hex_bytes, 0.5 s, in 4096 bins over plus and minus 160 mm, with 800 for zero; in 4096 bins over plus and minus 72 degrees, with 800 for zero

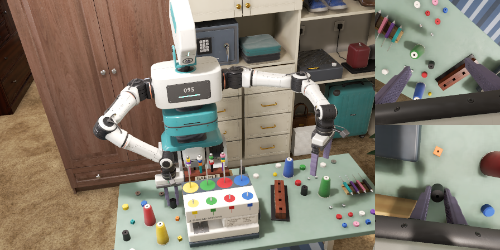R -179 1241 1274, 0 100 0, -99 0 -10, 30. L 479 1032 1232, 0 100 0, -63 0 -78, 128. Base. Camera 1270, -5 54 84, 100 9 0

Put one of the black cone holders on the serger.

80280433A800800800D35800800800800800800000800800800
